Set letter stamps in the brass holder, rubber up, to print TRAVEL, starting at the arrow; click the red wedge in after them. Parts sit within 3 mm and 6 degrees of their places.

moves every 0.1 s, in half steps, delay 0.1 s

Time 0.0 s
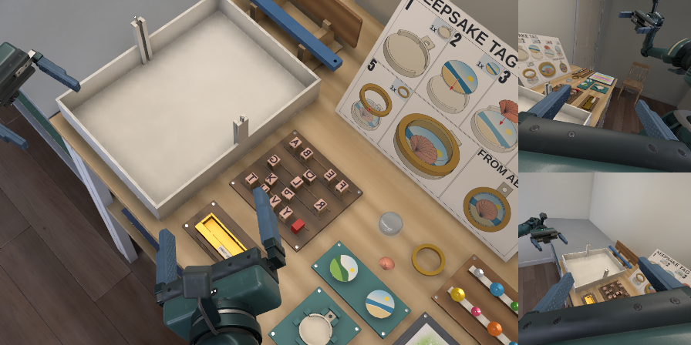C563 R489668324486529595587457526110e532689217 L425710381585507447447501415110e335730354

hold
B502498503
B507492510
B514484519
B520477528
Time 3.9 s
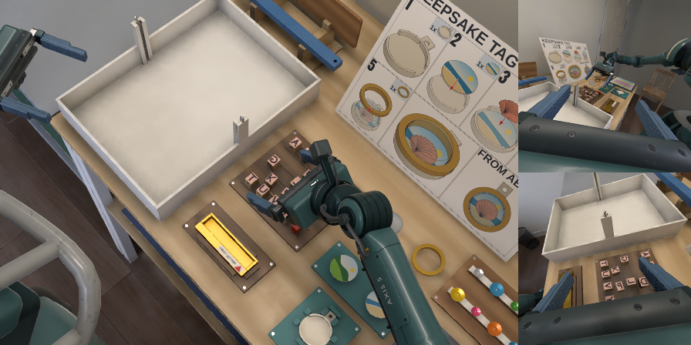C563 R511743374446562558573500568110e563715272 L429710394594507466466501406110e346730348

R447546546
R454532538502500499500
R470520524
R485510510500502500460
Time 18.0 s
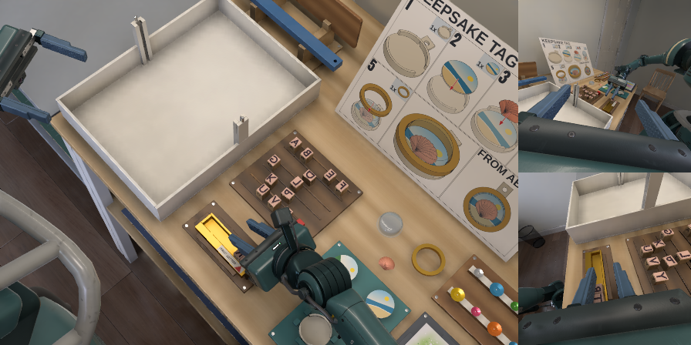C563 R496756354444558559572500569030e564711260 L429710394594507466466501406110e346730348

R546502605
R546500605
R546500605
R546502602501502502500
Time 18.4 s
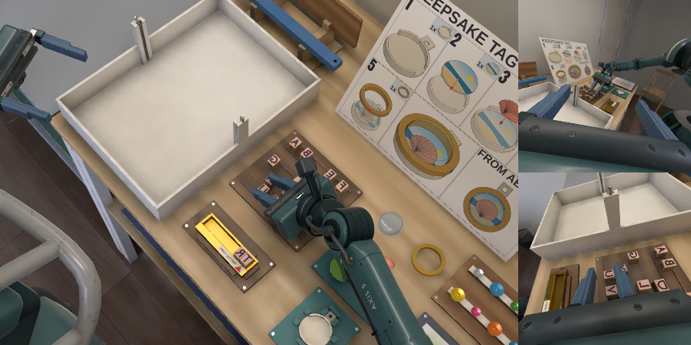C563 R507756379443557559572500569030e560721275 L429710394594507466466501406110e346730348

R543504597
R536504580502500499500
R526504557
R517504534502502499500
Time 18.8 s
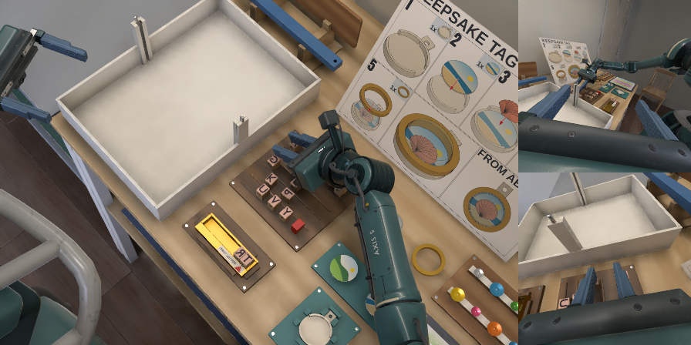C563 R515757399442556559572500570030e552725292 L429710394594507466466501406110e346730348

R509502516
hold
hold
hold
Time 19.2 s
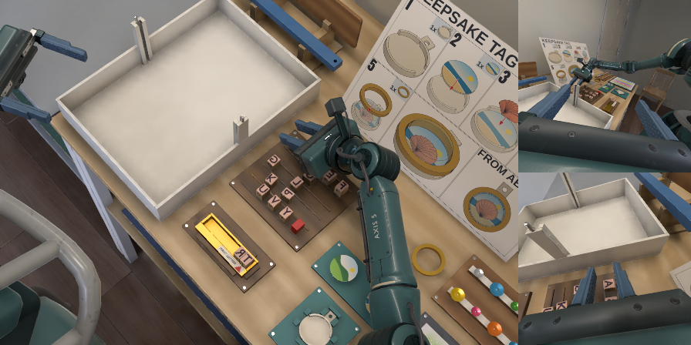C563 R518757404443556560572500569030e550726296 L429710394594507466466501406110e346730348

R502516499
R503530498500502500500
R502530499
R500520500
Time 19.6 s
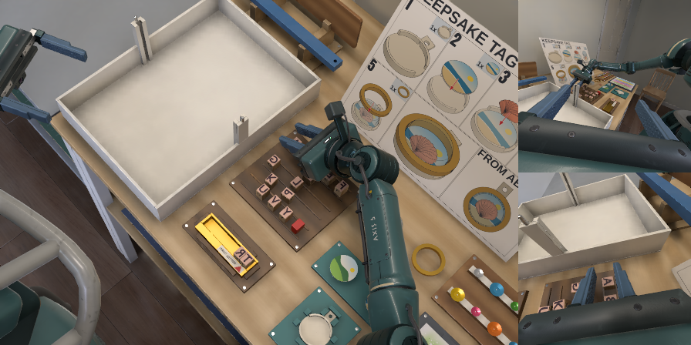C563 R518760404443556561573500569030e550727296 L429710394594507466466501406110e346730348

R500512500
hold
hold
R500500500500500500470
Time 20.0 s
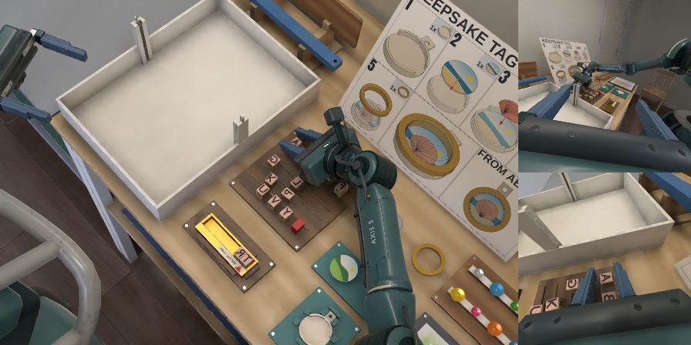C563 R518763404443556561573500568030e549728296 L429710394594507466466501406110e346730348

hold
hold
hold
hold
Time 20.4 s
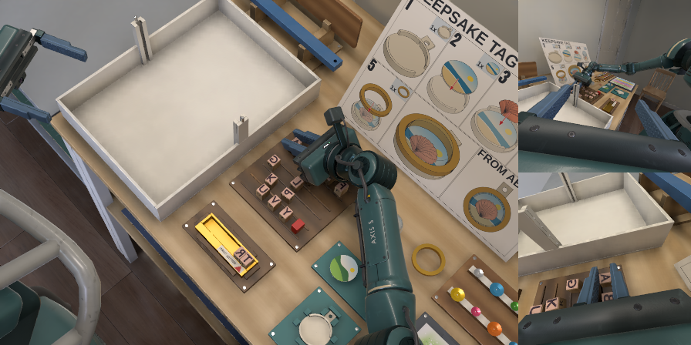C563 R518763404443556561573500568019e549728296 L429710394594507466466501406110e346730348

hold
R500490500
R499480498
R494470485
R487464465
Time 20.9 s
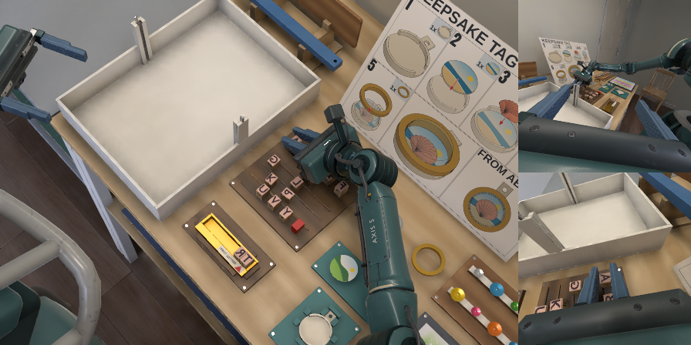C563 R518761404443556561573500568019e550727296 L429710394594507466466501406110e346730348

R474472433
R461482405
R454492388500498503500
R450496383
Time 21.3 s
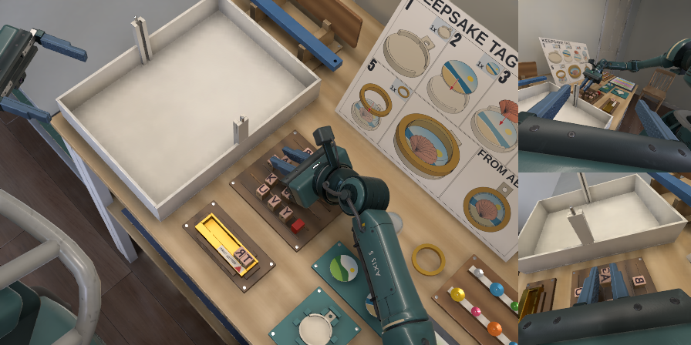C563 R511755387444556561573499568019e557723283 L429710394594507466466501406110e346730348

R443500383
R437502392
R435508406
R440514427
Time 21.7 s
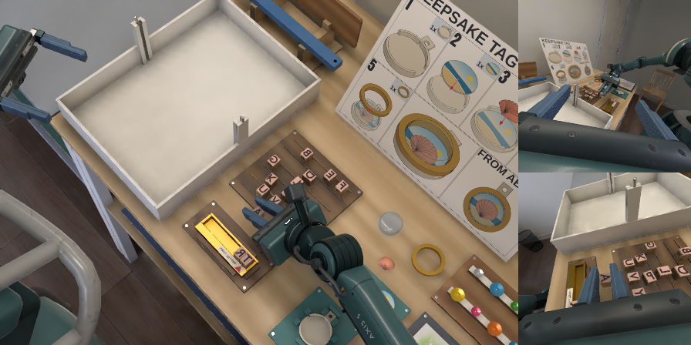C563 R499755362443556560573500569019e563715264 L429710394594507466466501406110e346730348

R453516452
R471514474
R486508488
hold
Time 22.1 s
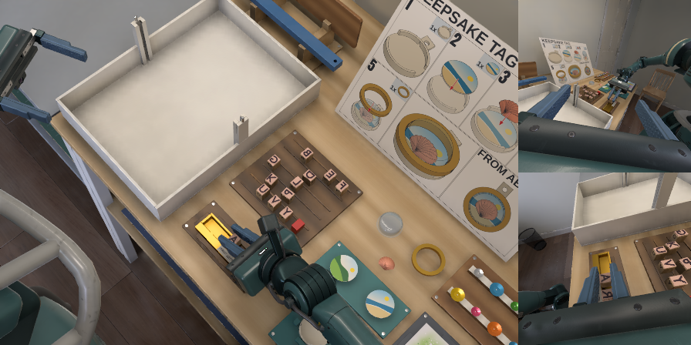C563 R490758353443556560572500569019e563713259 L429710394594507466466501406110e346730348

hold
hold
R500502500
R502508499
R502512499
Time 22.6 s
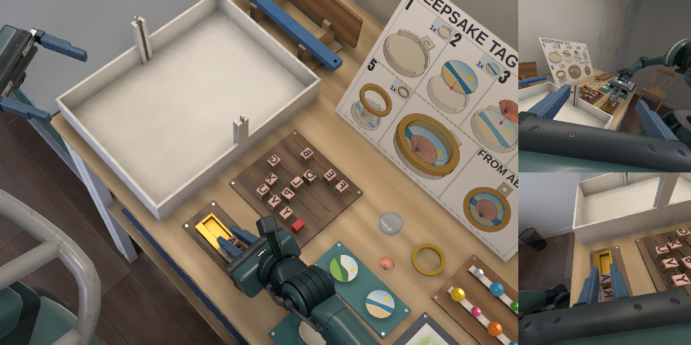C563 R490759353443556560572500569019e563714259 L429710394594507466466501406110e346730348

R502512499
R503510498
R504510495
R502508496
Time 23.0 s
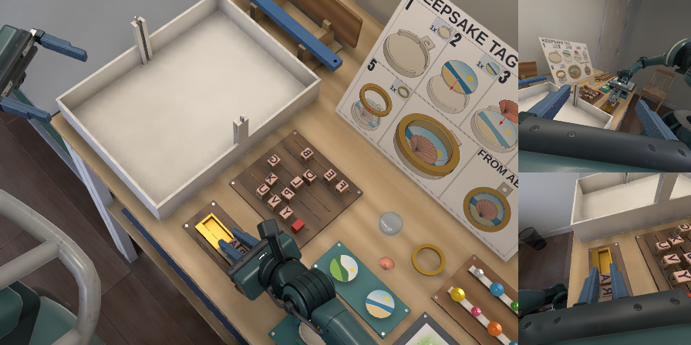C563 R491761352443556560572500569019e563714259 L429710394594507466466501406110e346730348

R502508499
R500508500
hold
hold
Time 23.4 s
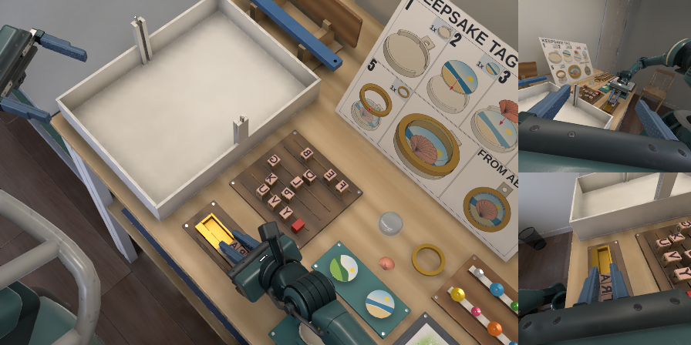C563 R491762352443556560572500569019e563714259 L429710394594507466466501406110e346730348

R500504497500500500511
hold
hold
hold
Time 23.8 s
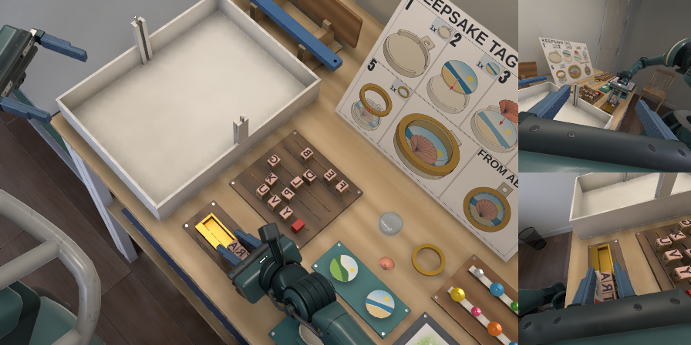C563 R491763352443555560572500569030e563714258 L429710394594507466466501406110e346730348

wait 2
R500490500
R501482502
R501476502497498500500
R503474505496492498490
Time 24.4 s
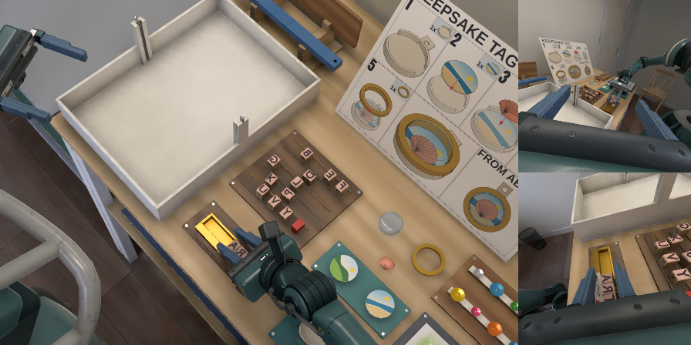C563 R491761352442555560572500569030e563713258 L429710394594507466466501406110e346730348

R511480512495478494500
R516488518493464490500
R521494526490446485500
R527498535486426478500
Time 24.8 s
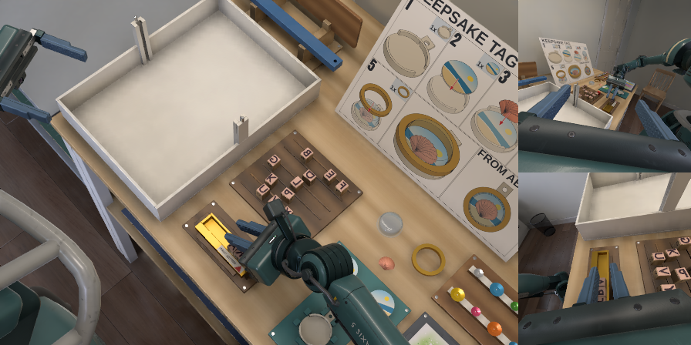C563 R494757355435562545557500582020e564712263 L429710394594507466466501406110e346730348

R531498537490414473500
R533500536495410472500
R537502535498408470500
R539504534502410469500
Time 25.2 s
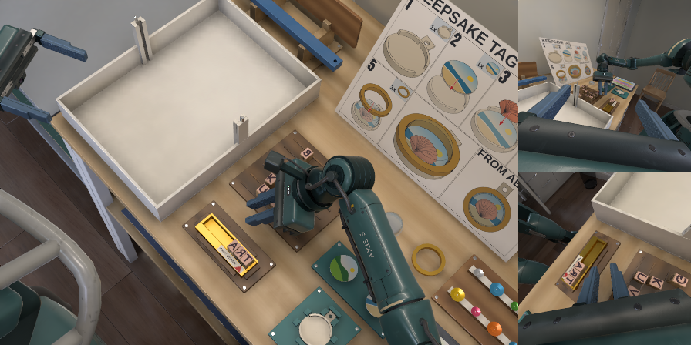C563 R500756362433574504505499600020e557719288 L429710394594507466466501406110e346730348

R538506532506418471500
R535508529510428473500
R531508522510444480500
R520506515508462487500e485478530
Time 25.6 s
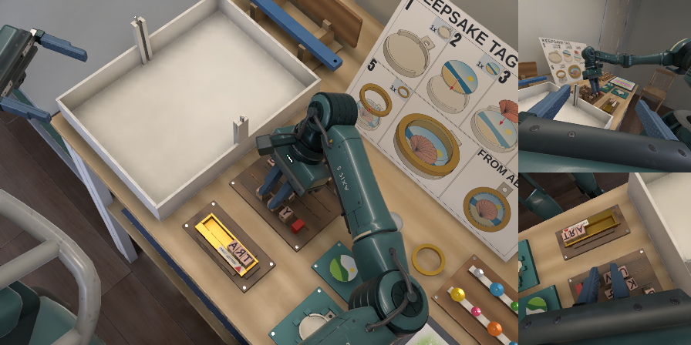C563 R508757370461588472441499581020e547714311 L429710394594507466466501406110e346730348

R510506507504480492500e494482516
R505502504
hold
hold
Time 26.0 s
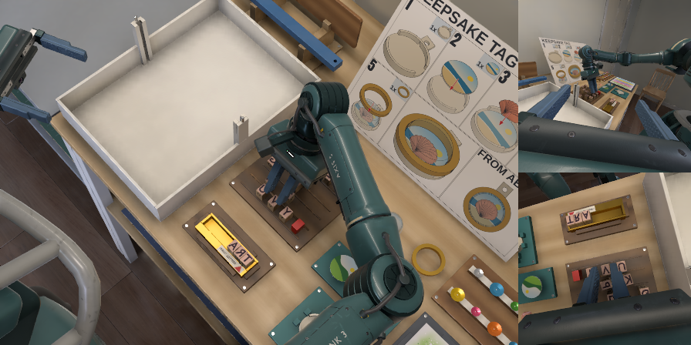C563 R510758371468590470431500573020e545711315 L429710394594507466466501406110e346730348

hold
R499504498
R499510498
R500512500501500502500
R500512500
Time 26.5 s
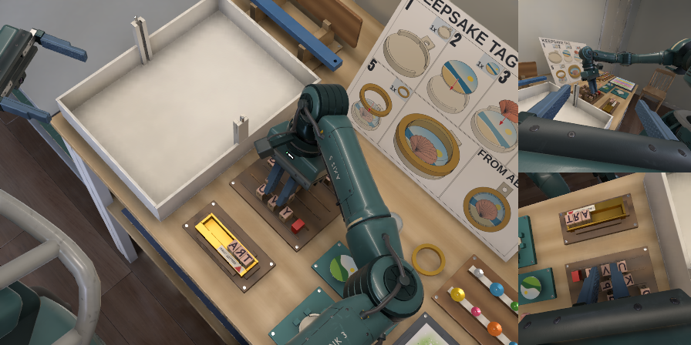C563 R510759371468590470431500573020e545711315 L429710394594507466466501406110e346730348

R500510500
R500512500
R498512501
R499512498
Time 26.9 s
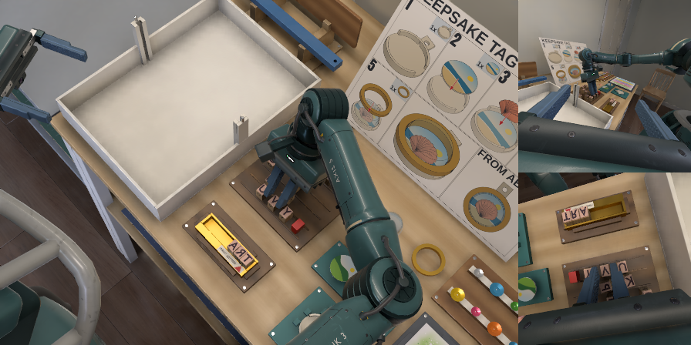C563 R510761371467590471431499573020e545712315 L429710394594507466466501406110e346730348

R499510498
R500512500
R501510502
R500506500
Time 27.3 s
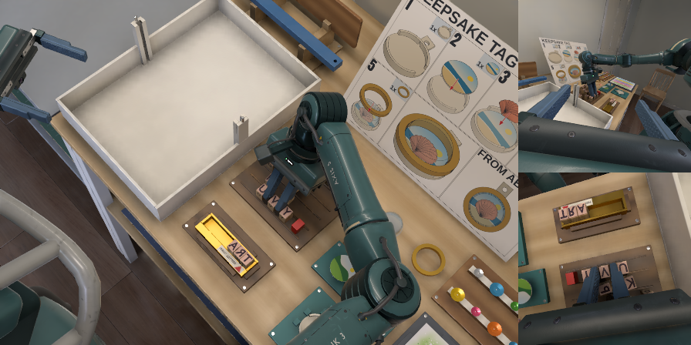C563 R510764371467590471431499573020e544713315 L429710394594507466466501406110e346730348

hold
hold
R500500500500500500480
hold
hold
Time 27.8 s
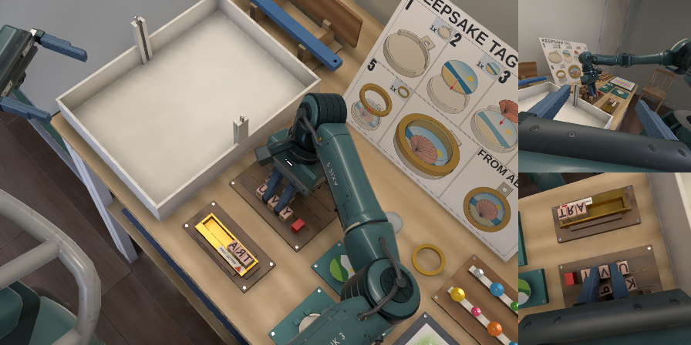C563 R510765371467590470431499573019e544713315 L429710394594507466466501406110e346730348

hold
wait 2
R500490500
R497478500
R487466495
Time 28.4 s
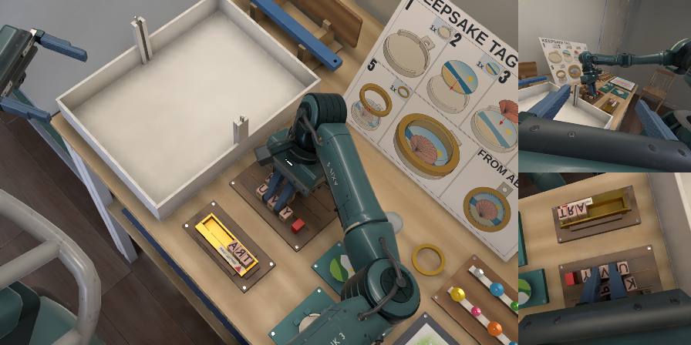C563 R510765371467590470431499573015e544713315 L429710394594507466466501406110e346730348

R471464484
R445470468
R425482453
R420498444497500500500
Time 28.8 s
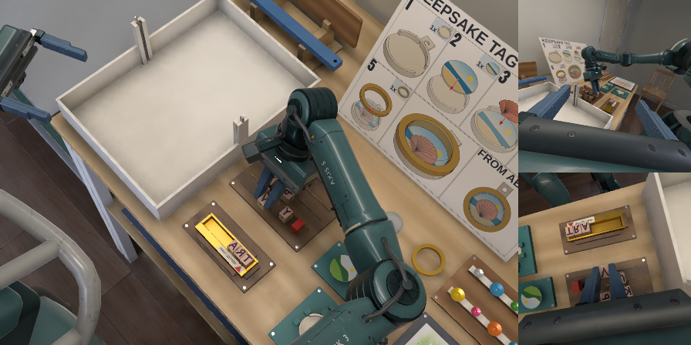C563 R503757367468590471431499573015e546712313 L429710394594507466466501406110e346730348

R432508446
R451512459
R473510475
R489508488
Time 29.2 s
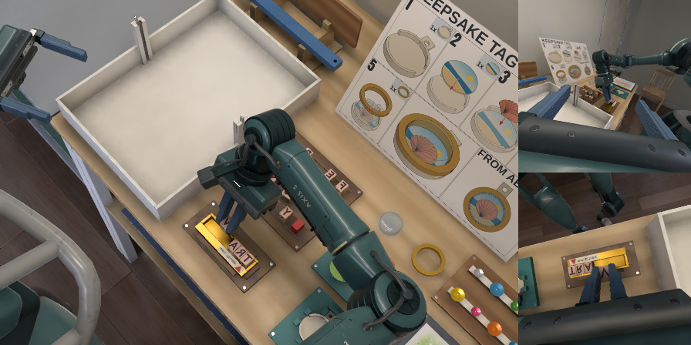C563 R490757357469590470431500573015e547716311 L429710394594507466466501406110e346730348

hold
R500500500
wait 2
R500504500501498502500
R500510500
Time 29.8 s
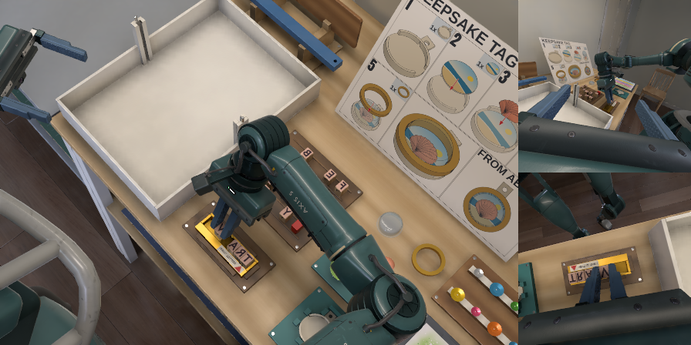C563 R487758355468590469431500573015e547716310 L429710394594507466466501406110e346730348

R502512499501500502500
R502512499
R502512499
R500510500
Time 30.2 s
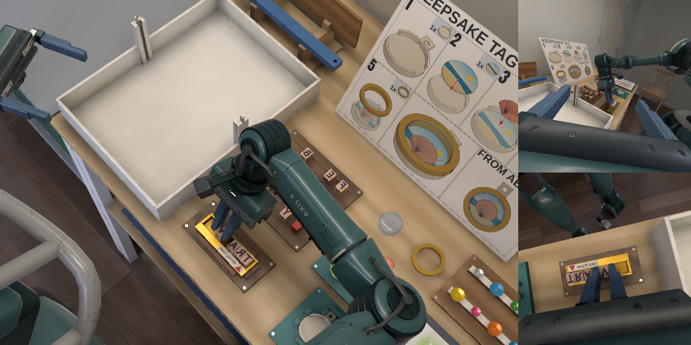C563 R487761355467590470431499572015e547717309 L429710394594507466466501406110e346730348

R502510499
R500510497
R500508497
R500506500
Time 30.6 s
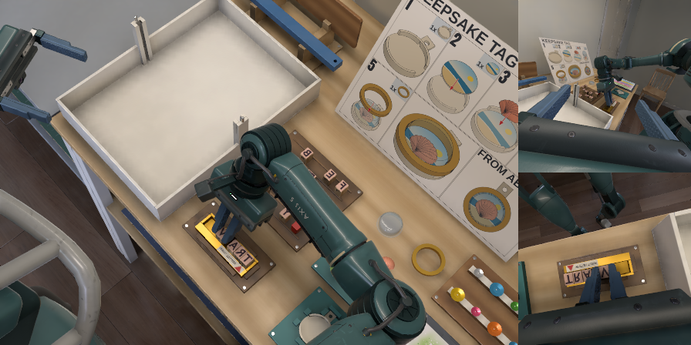C563 R488763354467590470431499572015e547718309 L429710394594507466466501406110e346730348

hold
hold
R498504501
R498504501501500502510
R500504500501500502504
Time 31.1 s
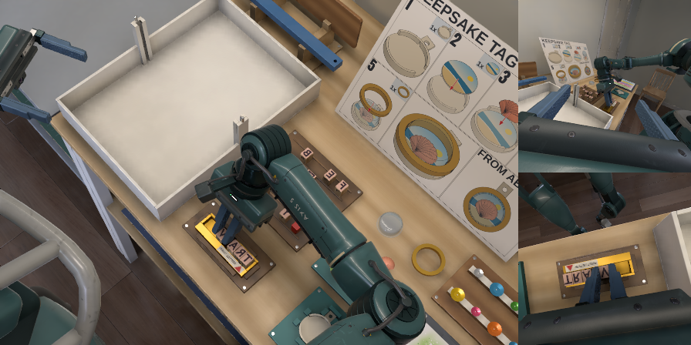C563 R488764354467590470431499572015e547718309 L429710394594507466466501406110e346730348

hold
hold
hold
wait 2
R500492500
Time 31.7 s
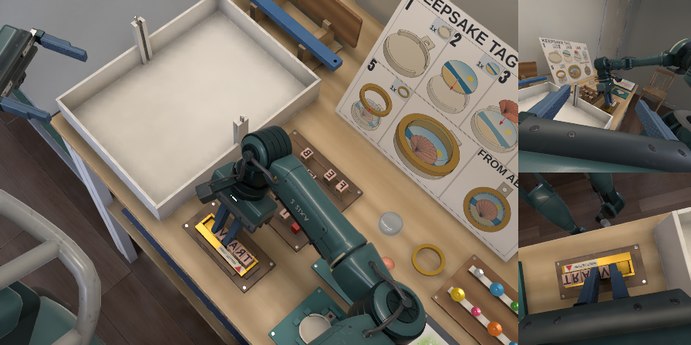C563 R488764354467589470431498572019e547719308 L429710394594507466466501406110e346730348

R500482500
R501474502500502500500
R507470507498508501511
R527474520495528506500
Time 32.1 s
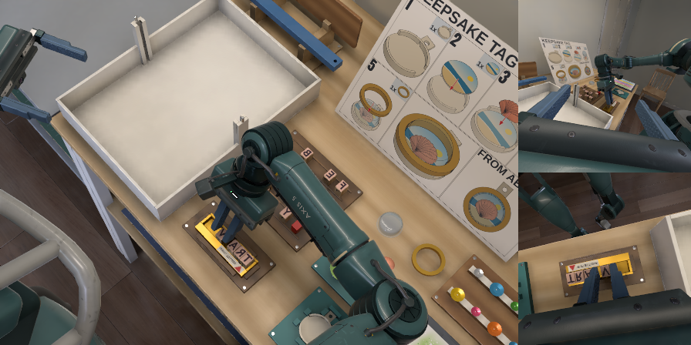C563 R488761354466589470431498573019e547717309 L429710394594507466466501406110e346730348

R546484533489548513500
R568494547490568520500
R581498558491582526500
R588500560494586529500
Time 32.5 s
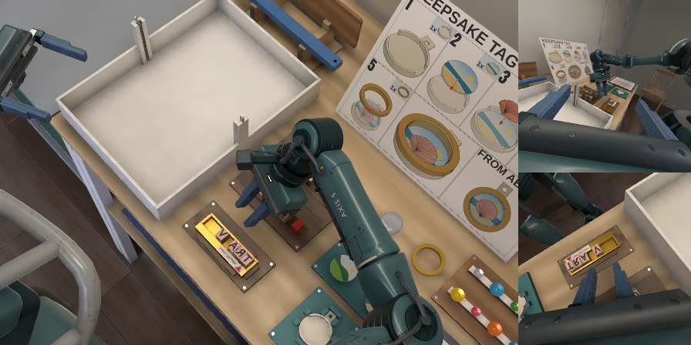C563 R497757362450584479460499592028e551716303 L429710394594507466466501406110e346730348

R592500562497588530500
R593502564503590528500
R592502562509590526500
R581504555512580523500
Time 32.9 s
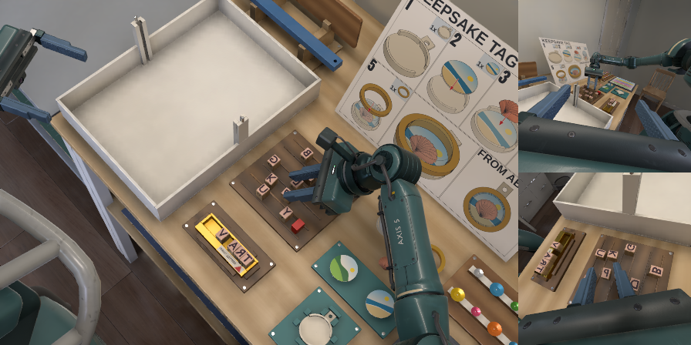C563 R519757377431568524533500594030e557718291 L429710394594507466466501406110e346730348

R573504546514568519500
R549504531511548512500
R528504519507530507500
R513502511504514502500
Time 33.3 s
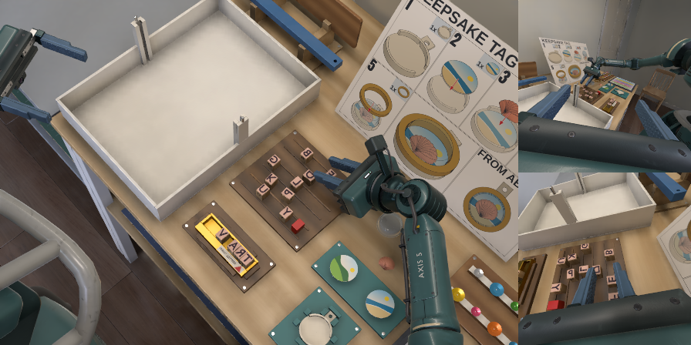C563 R533757386442557558571501571030e560719280 L429710394594507466466501406110e346730348

R502500503502504499500
hold
hold
hold
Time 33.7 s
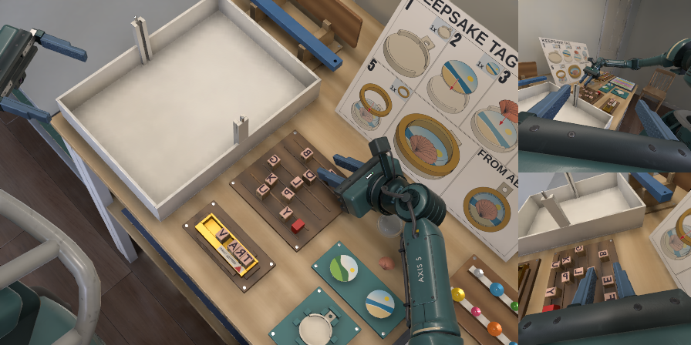C563 R534757387444556561574500568030e560719279 L429710394594507466466501406110e346730348

hold
R497502500
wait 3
R498512501
R498522501501498502500
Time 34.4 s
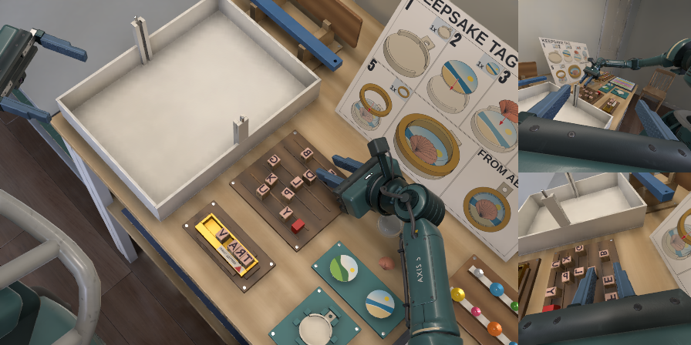C563 R534757387444556561573500568030e560720279 L429710394594507466466501406110e346730348

R500524500
R501518502
R500510500
R500504500
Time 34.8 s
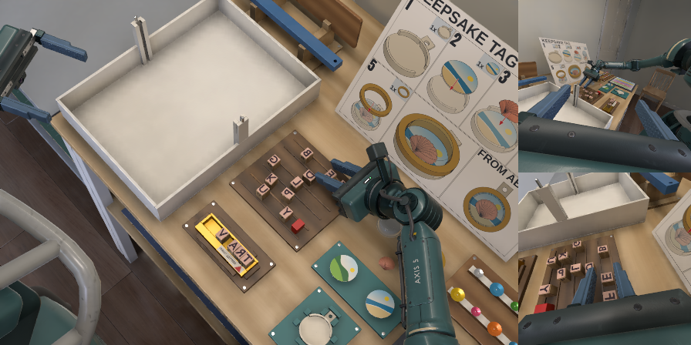C563 R534762387443555561573500569030e558722280 L429710394594507466466501406110e346730348

hold
R500500500500500500470
hold
hold
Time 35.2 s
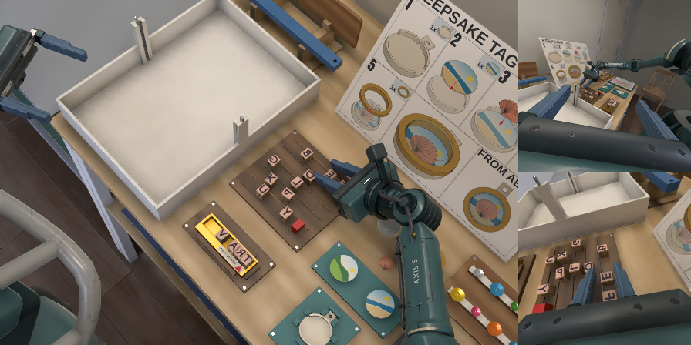C563 R534762387443555561573500569030e558722280 L429710394594507466466501406110e346730348

hold
hold
hold
R500490500
R500480500
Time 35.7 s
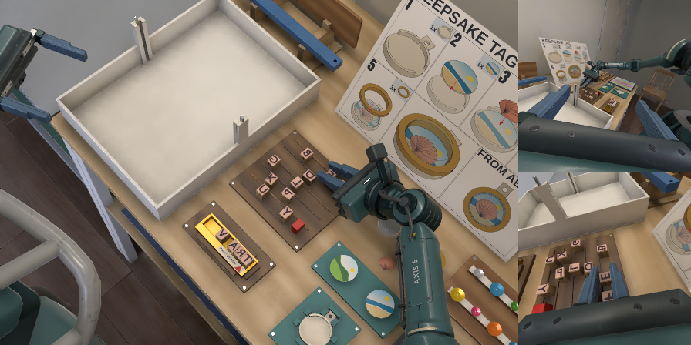C563 R534762387443555561573500568019e558722280 L429710394594507466466501406110e346730348

R500470500
R497466500
R485470496
R466482487
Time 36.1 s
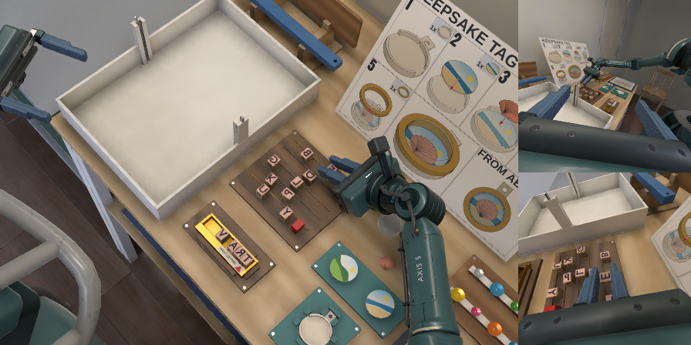C563 R533756387443555561573500569019e560720279 L429710394594507466466501406110e346730348

R434492476
R403498468
R384498462
R380500456
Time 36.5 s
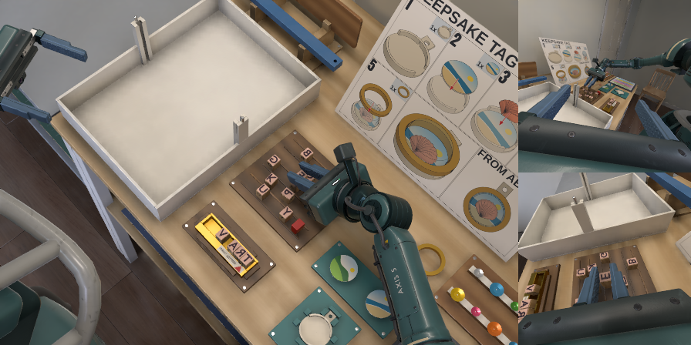C563 R520754382443555561573500569019e561718275 L429710394594507466466501406110e346730348

R381500450
R387500446
R405504443
R427510446
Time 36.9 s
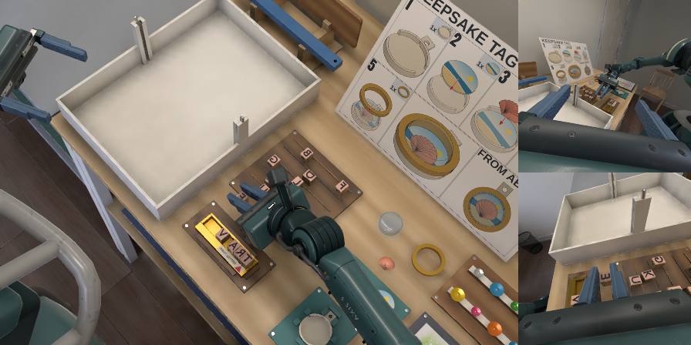C563 R491754370443555561573500569019e562717273 L429710394594507466466501406110e346730348

R449512460
R470510475
R486506488
hold
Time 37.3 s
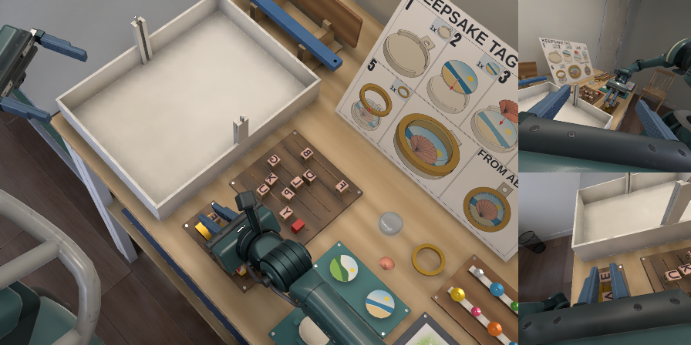C563 R482757362443555560573500569019e560721270 L429710394594507466466501406110e346730348

hold
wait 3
R503500500
hold
hold
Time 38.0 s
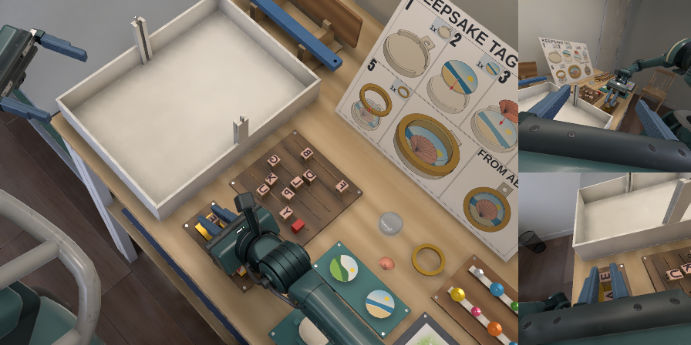C563 R482757362443556560573500569019e560721270 L429710394594507466466501406110e346730348

hold
R502502499
R505504497
R505506494
R505508494497498500500
R504508495
